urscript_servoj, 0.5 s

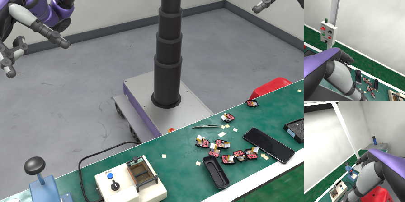R joints -27 21 67 140 62 -66 60, 463 -726 330, 75 41 -51, 50 -86 5, 119, tips 26 -18 216, 27 179 218, 11 76 131, -17 70 116, -37 67 108. L joints 49 31 -45 136 30 -91 123, 673 46 354, 26 -78 -57, -86 -46 25, 168, tips 26 18 216, 37 -182 218, 7 -183 219, -22 -184 213, -49 -181 180. Torso joints 472. Camera 1243 -757 767, -67 35 -66, 47 89 0
servoj([-0.4674, 0.3701, 1.1688, 2.4433, 1.0893, -1.1510, 1.0483]) # right
rq_move(74) # right
set_thumb([0.026, -0.018, 0.216]) # right
set_index([0.027, 0.179, 0.218]) # right
set_middle([0.011, 0.076, 0.131]) # right
set_ring([-0.017, 0.070, 0.116]) # right
set_little([-0.037, 0.067, 0.108]) # right
servoj([0.8582, 0.5486, -0.7909, 2.3767, 0.5297, -1.5927, 2.1390]) # left
rq_move(0) # left
set_thumb([0.026, 0.018, 0.216]) # left
set_index([0.037, -0.182, 0.218]) # left
set_middle([0.007, -0.183, 0.219]) # left
set_ring([-0.022, -0.184, 0.213]) # left
set_little([-0.049, -0.181, 0.180]) # left
set_torso([0.472])

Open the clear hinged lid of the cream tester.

servoj([-0.4861, 0.3690, 1.0698, 2.3935, 1.1422, -0.9532, 0.6903]) # right
rq_move(134) # right
set_thumb([0.027, 0.008, 0.218]) # right
set_index([0.026, 0.148, 0.219]) # right
set_middle([0.011, 0.076, 0.130]) # right
set_little([-0.037, 0.068, 0.104]) # right
servoj([0.8348, 0.6139, -0.7261, 2.4313, 0.5703, -1.6142, 2.1495]) # left
